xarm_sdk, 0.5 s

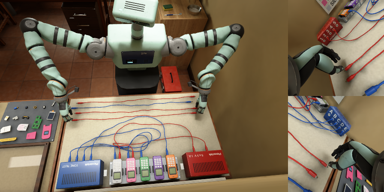R 401 -397 68, 0 1 -100, 100 0 0, 18, tips 13 24 104, 20 54 106, 5 55 105. L 398 343 69, 0 0 -100, -100 0 0, 19, tips 13 -23 104, 20 -55 105, 6 -55 105. Base. Camera 777 -40 892, -51 7 -86, 8 100 4
right.set_servo_cartesian([400.6, -397.1, 68.1, -179.9, -0.6, 90.0])
right.set_gripper_position(189)
right.move_thumb(12.9, 24.0, 104.5)
right.move_index(20.3, 54.4, 105.5)
right.move_middle(5.0, 54.7, 105.1)
left.set_servo_cartesian([397.6, 343.4, 69.0, 179.9, 0.1, -89.9])
left.set_gripper_position(201)
left.move_thumb(13.0, -23.5, 104.3)
left.move_index(20.2, -55.0, 105.3)
left.move_middle(5.8, -55.3, 104.8)
base.move(0.0, 0.0, 0.0)

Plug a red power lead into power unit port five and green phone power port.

right.set_servo_cartesian([400.5, -396.4, 24.0, -180.1, 0.1, 90.0])
right.set_gripper_position(192)
right.move_thumb(12.9, 24.1, 104.5)
right.move_index(20.3, 55.2, 105.6)
right.move_middle(5.0, 54.6, 105.2)
left.set_servo_cartesian([398.1, 342.9, 24.2, 179.9, 0.1, -89.9])
left.set_gripper_position(202)
left.move_thumb(13.0, -23.6, 104.3)
left.move_index(20.3, -55.5, 105.4)
left.move_middle(5.7, -55.1, 104.7)
